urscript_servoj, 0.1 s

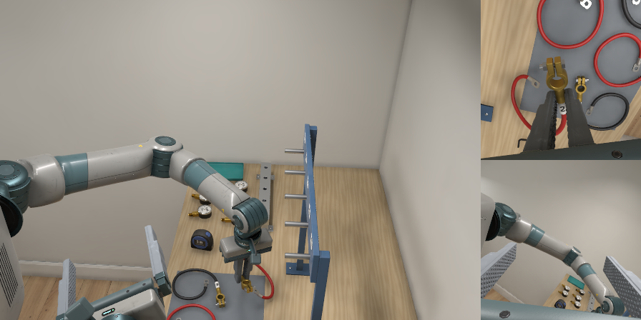R joints 57 27 -5 126 -55 76 -23, 391 -84 630, -24 97 -7, 93 25 28, 128. L joints 73 43 -79 96 -105 99 -18, 614 300 151, -7 15 -99, -94 -34 1, 13. Torso joints 753. Base. Camera 584 -683 1223, 2 82 -57, 100 -2 0
servoj([1.0002, 0.4795, -0.0826, 2.1993, -0.9662, 1.3214, -0.3935]) # right
rq_move(0) # right
servoj([1.2690, 0.7443, -1.3817, 1.6719, -1.8376, 1.7327, -0.3193]) # left
rq_move(229) # left
set_torso([0.753])
set_base([0.000, 0.000, 0.0000])

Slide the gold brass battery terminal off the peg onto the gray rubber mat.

servoj([1.2209, 0.6936, -1.4580, 1.5994, -1.9322, 1.7326, -0.3191]) # left
rq_move(255) # left
set_base([0.000, 0.000, -0.0001])
